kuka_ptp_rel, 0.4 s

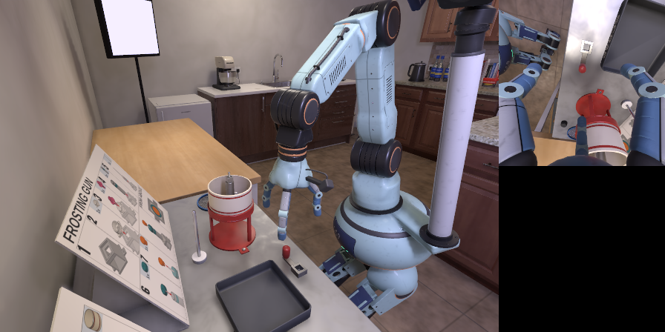R joints -32 -1 115 -7 57 35, 313 192 134, 0 0 -100, 100 2 0, 128, tips 0 -73 147, 62 36 147, -62 36 148. Torso joints 190. Base. Camera 492 681 498, -16 -89 -42, -98 18 -2

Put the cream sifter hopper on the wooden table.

PTP_REL {A1 3.13, A2 -2.73, A3 -11.70, A4 1.15, A5 14.39, A6 -31.33}
GRIP(138.0)
SET_thumb({thumb_x 0.0, thumb_y 1.8, thumb_z -0.4})
